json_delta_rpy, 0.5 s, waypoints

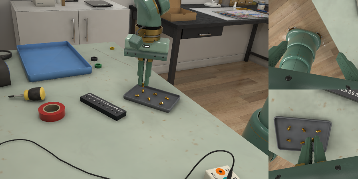R 217 -462 55, 0 -1 -100, 15 -99 1, 6. L 342 -65 182, 0 0 -100, 0 -100 0, 110. Camera 851 -305 360, -86 -25 -46, -31 95 6

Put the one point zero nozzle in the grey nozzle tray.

{"right": {"position": {"x": -6.2, "y": 8.7, "z": -7.3}, "rotation": {"roll": 0.2, "pitch": 0.1, "yaw": 0.0}, "grip": 0.03}, "left": {"position": {"x": 0.1, "y": -0.4, "z": -0.1}}}
